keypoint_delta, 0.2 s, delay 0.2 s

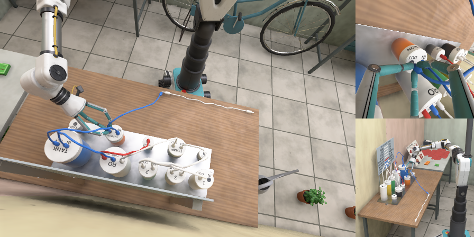R -197 775 257, 57 78 -25, 70 -62 -37, 8, tips 0 -9 197, 11 5 198, -10 5 198. Base. Camera 909, 12 92 38, 99 -13 0

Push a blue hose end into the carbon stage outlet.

R498510501497503502504498498t500504499i474495490m526492488 B500500500
